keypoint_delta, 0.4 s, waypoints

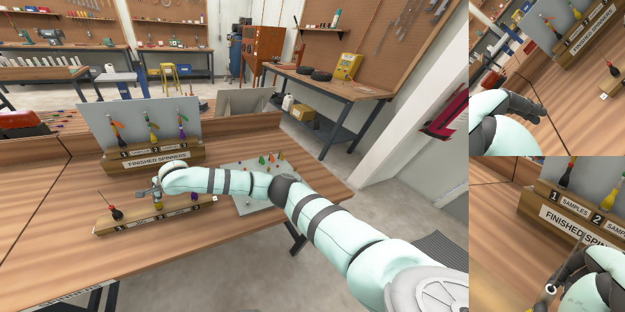R -251 465 325, -35 92 -19, -47 0 88, 4, tips 15 27 91, 15 48 92, 6 38 53. L -457 232 -2, 0 100 0, 34 0 -94, 81, tips 13 10 103, 18 -89 104, 3 -90 105. Base. Head -20 32. Camera 550, 3 63 77, 100 -5 0

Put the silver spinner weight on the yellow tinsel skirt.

R501497500502500497497500505t500498500i500502500m500500500 L500500500 B500500500
